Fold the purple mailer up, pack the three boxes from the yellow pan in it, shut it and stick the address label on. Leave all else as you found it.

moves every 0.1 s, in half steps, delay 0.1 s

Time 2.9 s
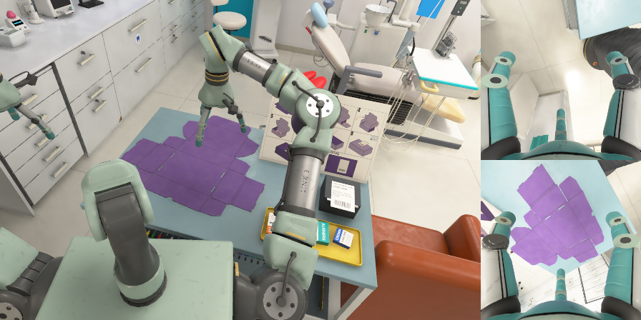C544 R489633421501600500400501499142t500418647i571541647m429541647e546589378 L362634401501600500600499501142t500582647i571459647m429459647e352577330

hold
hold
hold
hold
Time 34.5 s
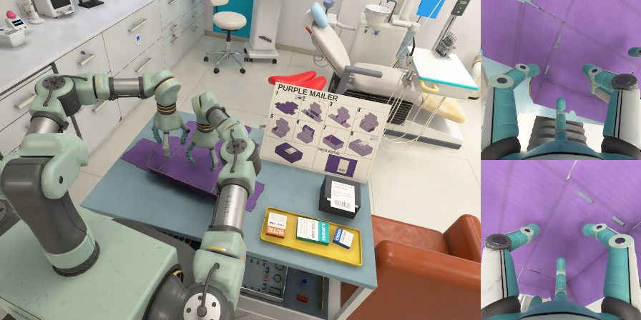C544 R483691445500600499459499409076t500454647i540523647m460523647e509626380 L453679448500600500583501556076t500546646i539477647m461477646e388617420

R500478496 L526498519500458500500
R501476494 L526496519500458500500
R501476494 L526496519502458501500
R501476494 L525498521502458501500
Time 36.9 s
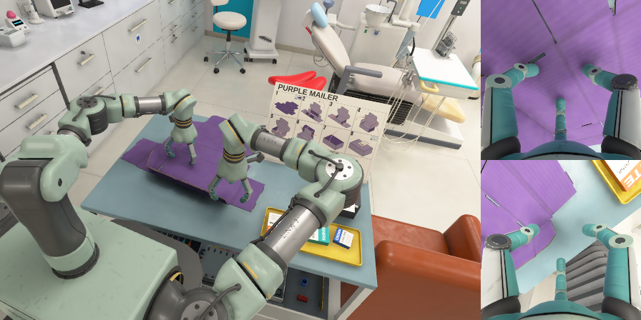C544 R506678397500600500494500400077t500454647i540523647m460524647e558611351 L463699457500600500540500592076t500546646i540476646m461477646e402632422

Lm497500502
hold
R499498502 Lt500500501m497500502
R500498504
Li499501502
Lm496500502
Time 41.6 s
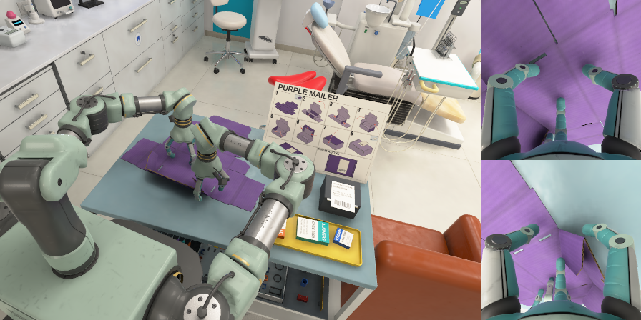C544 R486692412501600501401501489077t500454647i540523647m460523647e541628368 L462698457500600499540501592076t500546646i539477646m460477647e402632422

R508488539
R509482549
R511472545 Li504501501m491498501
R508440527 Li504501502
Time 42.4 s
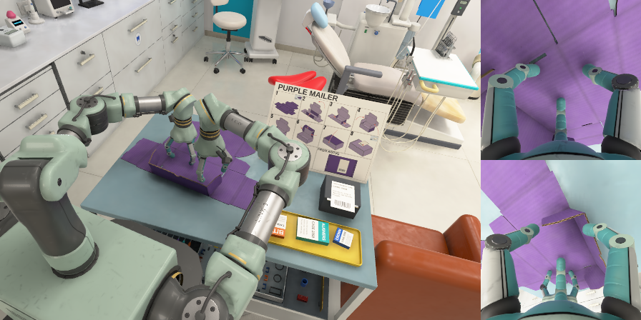C544 R488678420500600501401501489076t500454647i539523646m460523646e536618369 L462698457500600499540501592076t500546646i539477646m460477646e402632422

Li505501502
hold
Lm491497501
hold
hold
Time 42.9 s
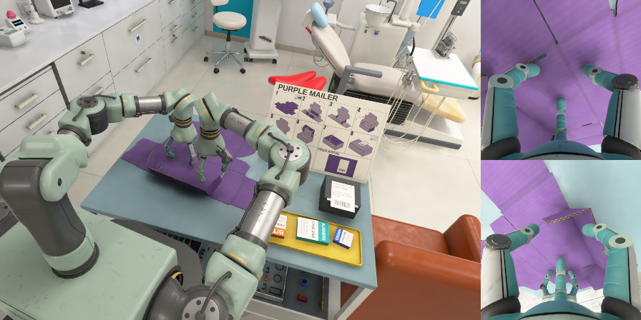C544 R488678420500600501401501489076t500454647i540523647m460523646e536618369 L462698457500600499540501592076t500546646i540477646m460477646e402632422

Li506500501
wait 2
L499480497
L499434497i506501502
R501496498 L499390497i503500501m494498501
R502492497500502500500 L498374495501498498500i497500500m505501500
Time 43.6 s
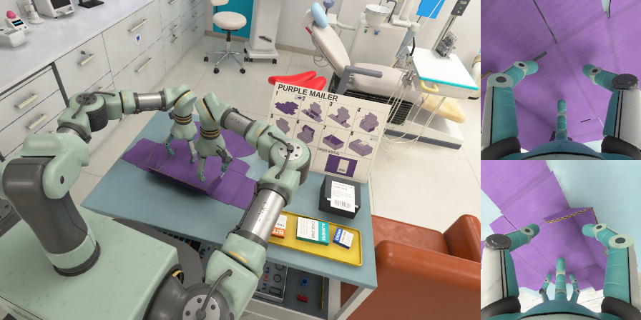C544 R488678421500600500401500489076t500454647i540523647m460523646e537618369 L462690458500600499540501592084t500546646i545477648m452475648e401626421

R509492500501506503500 L494404499501486498500i495500499m507502499
R516494511501510503500 L489446508499472497500t500500501i496500499m507502499
R525496521503514504500 L487480516497460498500
R527496526503514504500 L487492520495456497500
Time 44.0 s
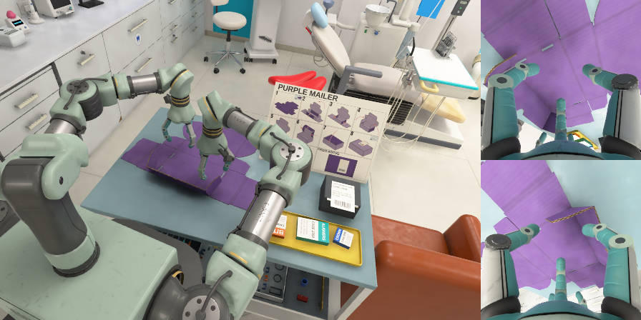C544 R491677423499600501400499494076t500454647i540523647m460523646e537618369 L461677459501600499527500596077t500546647i540477647m459477647e401619420

R528496525503514504500 L485494519496454495500
R526494524503514504500 L484494516496454495500
R527492522504516505500 L482494515497454496500
R527492522504516505500 L484494516497456496500
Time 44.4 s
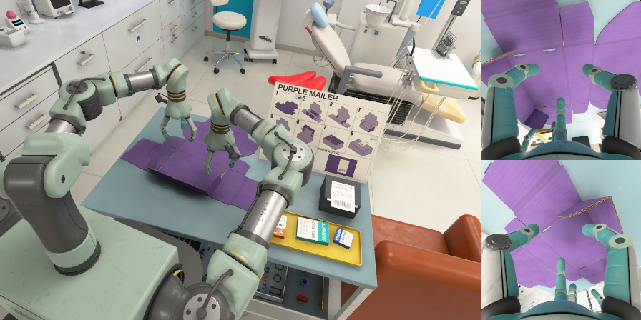C544 R495677428497600503400496503076t500454647i540523647m460523646e538618369 L458676463504600497498503600076t500546647i540477647m460477647e399620421

R529494523504516505500 L484494516497456496500
R529496523503514504500 L486494517496456495500
R529498523503514504500 L484496516496456495500
R527500522503514504500 L484498516496456495500
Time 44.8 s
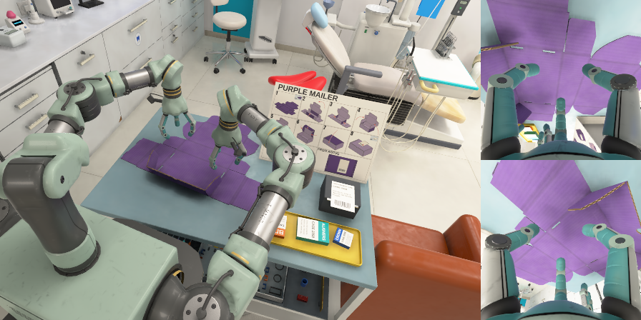C544 R500676433494600505401494513076t500454647i540523647m460523646e539619368 L455676466508600496470506595076t500546647i540477647m460477647e398621421

R526502524503516504500 L484502516497456498500
R526504524504516505500 L484506516497454498500
R526506524504514505500 L484508516497454496500
R527508522504514505500 L484508516497456496500
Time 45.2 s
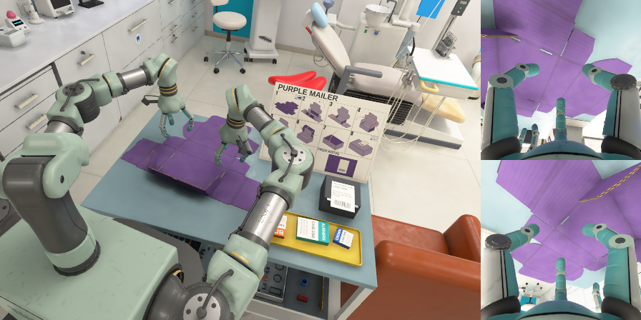C544 R505677438492599507403490522076t500454647i540523647m460523646e539621369 L452677470511599497445509583076t500546647i540477647m460477647e396623421

R527508522503514504500 L485506515497456496500
R527508522503516504500 L485506515496456495500
R527508522503516504500 L484508516496454495500
R527508522503516504500 L484508516496456495500
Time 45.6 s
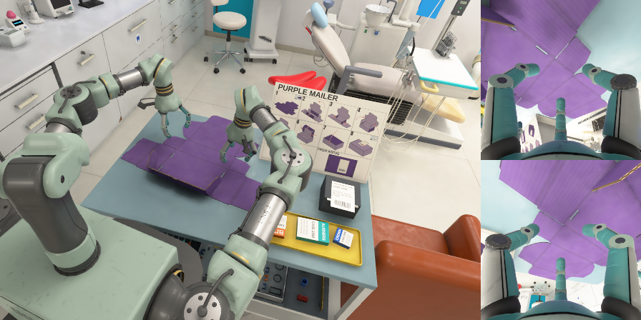C544 R510679443490599509406488531076t500454647i540523647m460523646e538624370 L450679474515599498424513564076t500546647i540477647m460477647e394626422

R527508522503514504500 L484508516497456496500
R525508521503514504500 L485506515497458496500
R516504511 L491504509498470499500
hold
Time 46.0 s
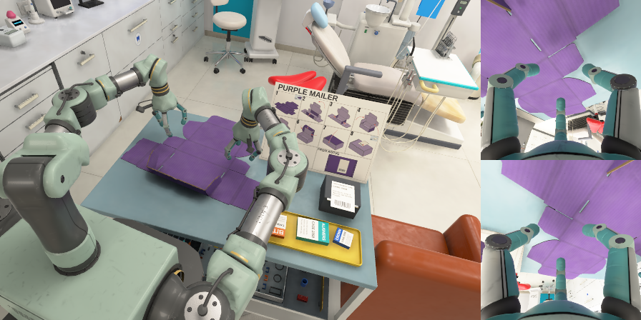C544 R514681447489599511409485539076t500454647i540523647m460523646e536626371 L447681477517599500411516542076t500546647i540477647m460477647e393628422

hold
R502498497502500501500
hold
hold
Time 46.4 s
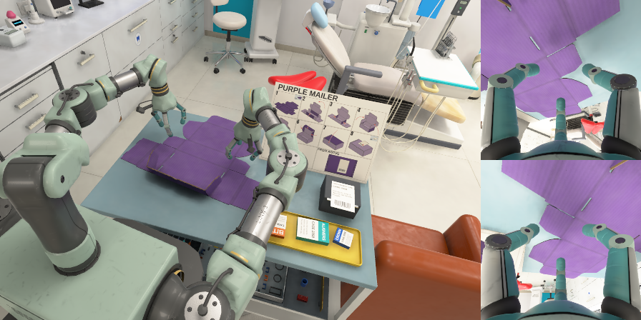C544 R515681447488599512409484539076t500454647i540523647m460523646e537626371 L447681477517599500410515541076t500546647i540477647m460477647e393628422

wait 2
R499496493 L499496493
R500494491 L500494491
hold
L499494493
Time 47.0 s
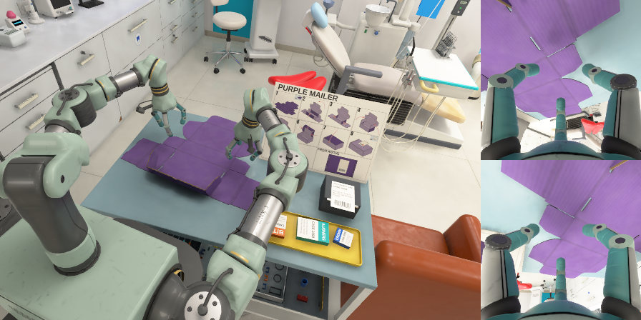C544 R515681447488599512409484539076t500454647i540523647m460523646e537626370 L447680477517599500410515541076t500546647i540477647m460477647e393627422

hold
hold
R497502496 L500502496
R497524496 L500526496
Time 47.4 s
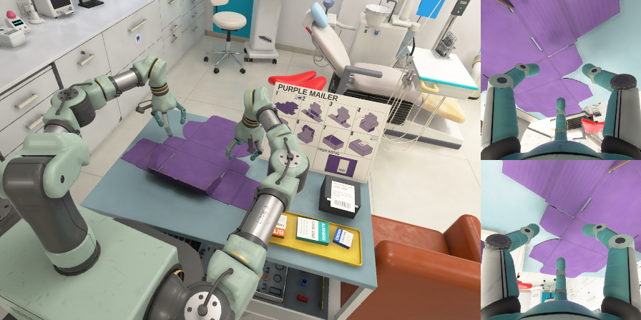C544 R515681447488599512409484539076t500454647i540523647m460523646e537626370 L447680477517599500410515541076t500546647i540477647m460477647e392627422

R495550497501500498500 L503552495e510546503
R495570497e494552506 L503570495e507558504
R494570499503500499500 L506572494501500498500e508552502
R494560499 L504560493e507542499
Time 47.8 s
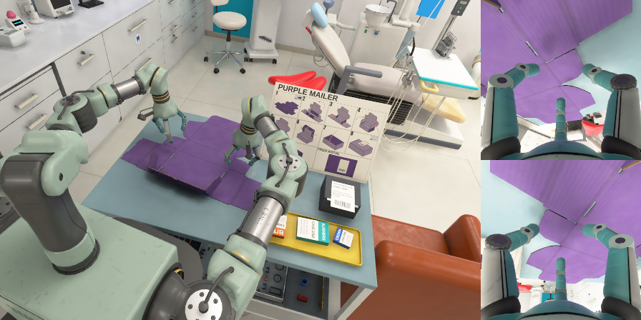C544 R514692447489599512409485539076t500454647i540523647m460523646e537633371 L448692476517599500410515541076t500546647i540477647m460477647e392635422

R494536499 L507538492
R488516500 L510516490
R484510500 L516508488
R482502504 L518500487
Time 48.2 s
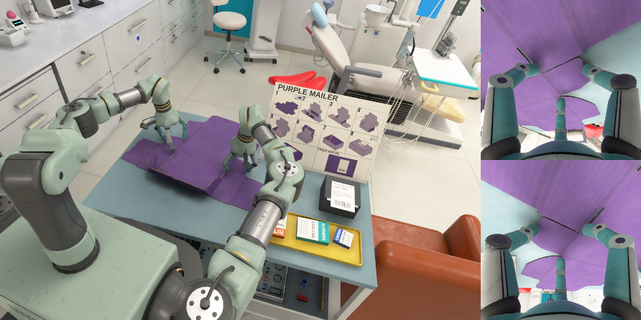C544 R512697448489599513409485539077t500453647i540523647m460523646e536636371 L449697476517599500410516541077t500547647i540477647m460477647e392639422

R481500505 L520498488
R486500504499500502500t500502499 L515498490
R490498501498500503500t500505499 L511496492496502500500t500496499
R496492500493500505500t500508499 L507492495490502501500t500493499
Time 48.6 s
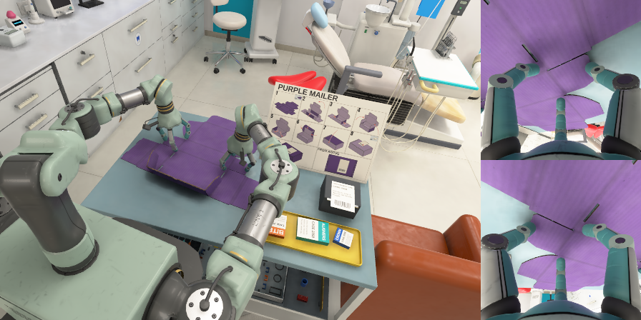C544 R510697449489599512409485540080t500448647i540523647m460523646e533636373 L451697475516599500410515541080t500552647i540477647m460477647e394639422

R496484500490500506500t500510500 L506484497486500504500t500492499
R496476500492498507500t500511499 L507476495489500503500t500490499
R492470498t500512499 L509470491t500489499
R489468496t500512499 L510468490t500488499
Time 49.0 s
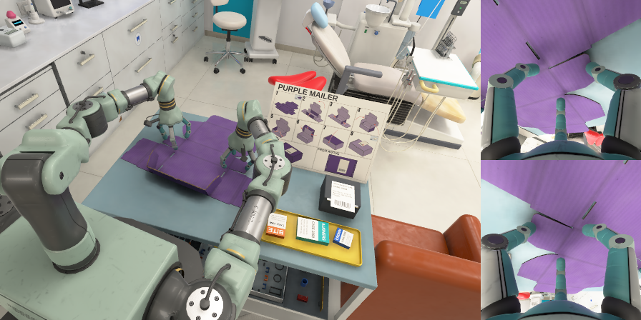C544 R510694450487599507410485540080t500449647i540523647m460523646e529634375 L451694475514599494409515540080t500551647i540477647m460477647e399636422

R488468498t500513499 L511468488t500487499
R485470498499500502500t500514499 L514468487t500486499
R484470500t500514499 L517470486t500486499
R481472501t500514499 L519472486t500486498
